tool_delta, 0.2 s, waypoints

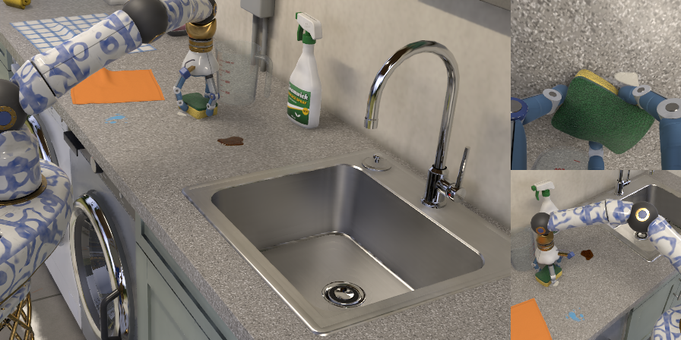R -104 767 1870, 0 100 0, -63 0 78, 60, tips 0 -40 147, 32 18 147, -32 19 147. Camera 1697, 2 45 89, 100 -5 0

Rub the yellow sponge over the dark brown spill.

R505492501500500500485t500503499i495497499m504497499
